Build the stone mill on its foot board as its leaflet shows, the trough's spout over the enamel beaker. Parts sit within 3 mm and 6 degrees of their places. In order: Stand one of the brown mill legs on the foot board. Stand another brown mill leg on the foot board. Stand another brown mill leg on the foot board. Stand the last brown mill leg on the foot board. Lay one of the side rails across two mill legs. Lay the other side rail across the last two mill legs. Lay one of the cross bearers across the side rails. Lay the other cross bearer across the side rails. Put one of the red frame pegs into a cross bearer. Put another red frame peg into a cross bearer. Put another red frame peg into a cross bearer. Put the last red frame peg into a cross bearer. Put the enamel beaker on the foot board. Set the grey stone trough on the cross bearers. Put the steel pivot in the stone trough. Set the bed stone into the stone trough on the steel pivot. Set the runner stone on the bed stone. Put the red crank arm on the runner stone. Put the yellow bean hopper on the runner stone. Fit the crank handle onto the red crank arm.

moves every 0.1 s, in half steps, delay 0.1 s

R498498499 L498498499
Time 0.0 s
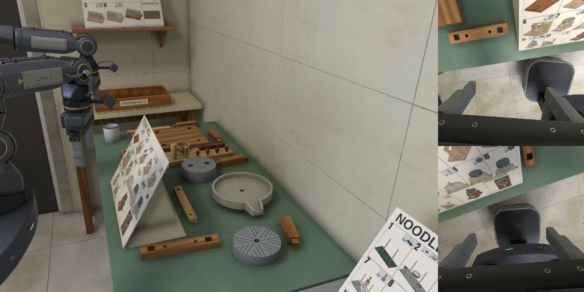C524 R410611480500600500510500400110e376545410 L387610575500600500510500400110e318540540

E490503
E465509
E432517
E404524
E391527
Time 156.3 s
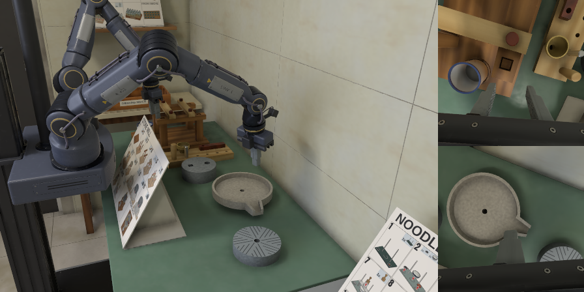C524 R534639522512598518574504433000e463541482 L434637634506600508553503415041e379518638

R565572537509470488500 L565498415505482493489
R562572535510470489500 L566498413505482493500
R553566530510474491500 L565500415504484495490
R534564519507482492500 L565500415504484495500
R517558513505488493500 L566500413505482493492
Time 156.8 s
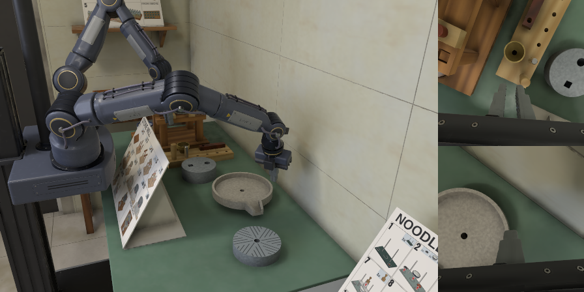C524 R551658531514595530589501454000e476567486 L452637611509599514565504424015e398520629

R505534504 L566498413505482493500e567522444
L566498413505482493495e564526442
L565498415505484493500
L565498415505484493500
L566498413504484495500
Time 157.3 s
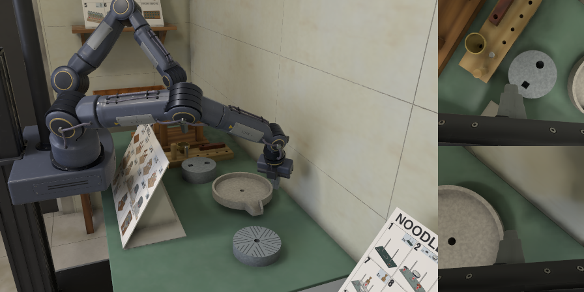C524 R552665532515594531590500457000e478575487 L470637588512597520577504436000e415526612

L565502415504484495500
L563510416505484493500
L561520420505484493500
L553544430505484493500e549570431
L544568444505484493500
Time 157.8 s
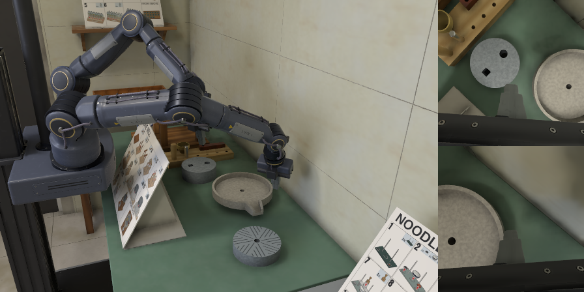C524 R552665531515594531590500457000e478575487 L488640565513596527586503449000e428537591

L532584460503484492500
L522588474503486492500
L511582487502490494500
L504566495501494496500
L500538500
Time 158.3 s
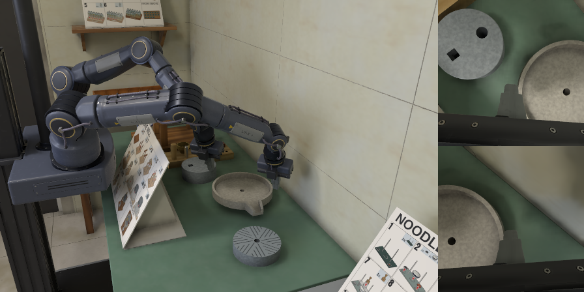C524 R552665531515594531590500457000e478574487 L495662557513594532592500460000e437557577

hold
hold
hold
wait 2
L497498503
hold
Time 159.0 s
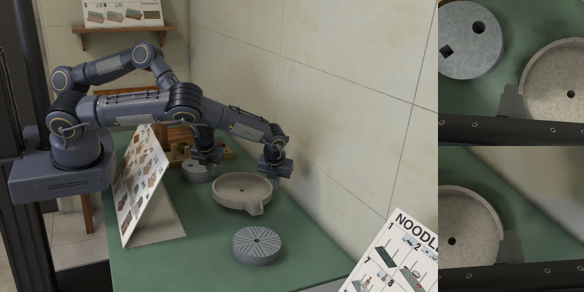C524 R552665531515594531590500457000e478575487 L495665557514594532592500461000e438560575

hold
hold
R497518501 L496518501500498500500
R497540501498498499500 L496536499
R497550501 L497546501500498500500
R497542501 L497542501
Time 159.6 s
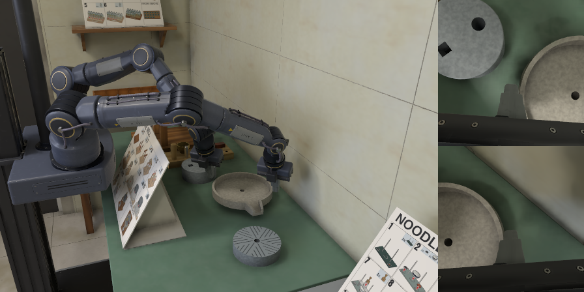C524 R552669531515594531591500458000e478578488 L495669557513594532592500462000e439563574

R496530501 L496532501
R496514501 L498516499
R490502505 L507504498
R482498508 L515500495
R477498511 L515498493
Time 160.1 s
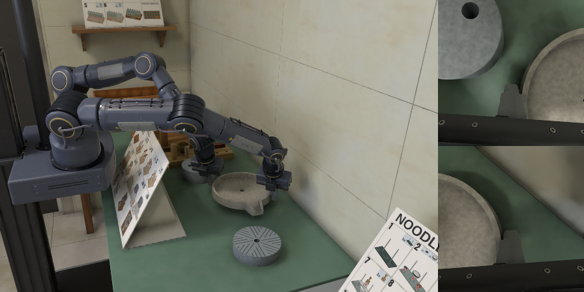C524 R551676532515594531591500458000e479582489 L495676556513594532593500462000e440569573

R474498514 L518498492
R471498515
L519498490
L519498490
hold
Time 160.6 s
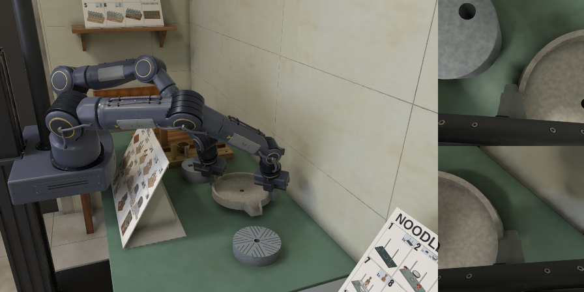C524 R551676531518594530590497457000e478580488 L496676556511594533593502463000e441571572

R473494522 L519494490
R475480523 L519478490
R475460523 L519458488e500488506
R475436523 L521430489e495468513
R472422524502500505500 L520410492496506492500
R466414522504508506500 L519400505496514492500
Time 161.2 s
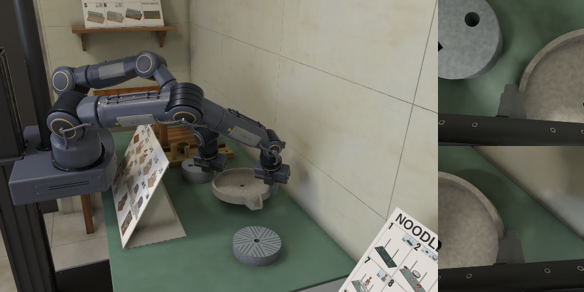C524 R551668531518594529590497457000e478574487 L496670557510594533593503463000e440568574

R458408521504516506500 L519394518496522492500
R454406526504522506500e474420495 L518392526496526492500
R450408531504522506500 L516394531496526492500
R446414542504522506500 L512402538496526494500
R438420552503522503500 L504410546498526495500
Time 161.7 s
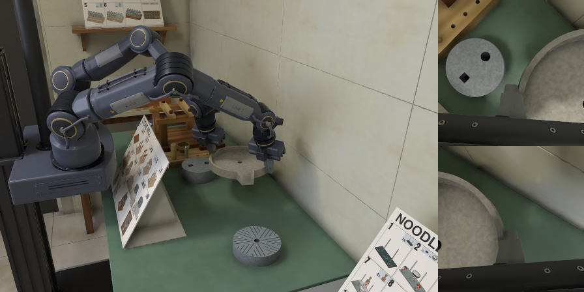C524 R545647531522594526581498441000e471555485 L496648566516594530585503447000e435549584

R433434567503520503500 L496424556498526493500e464444568
R428442576505520504500 L494434564496526492500
R425454581505520504500 L490448567496526494500
R423462583503522503500 L488454568496528494500
R422468586503522503500 L485460569496528494500
